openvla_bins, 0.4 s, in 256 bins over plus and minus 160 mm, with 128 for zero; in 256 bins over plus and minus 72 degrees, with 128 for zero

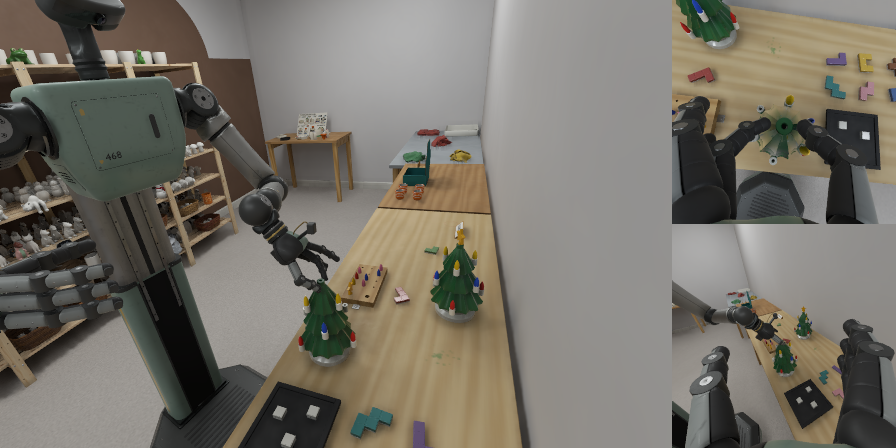R -320 55 413, 73 -25 64, 69 28 -67, 126, tips 0 -75 145, 23 74 147, 0 74 147, -23 74 147. L -41 141 786, 65 75 14, -31 42 -85, 30, tips 0 24 145, 23 -86 140, 0 -23 146, -23 -88 140. Base. Camera 688, -9 -90 -42

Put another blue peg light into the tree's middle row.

128 128 128 128 128 128 255 128 128 128 128 128 128 128 128 128 128 128 128 126 125 127 128 128 128 63 128 127 128 128 121 123 128 129 128 128 123 124 128 128 128
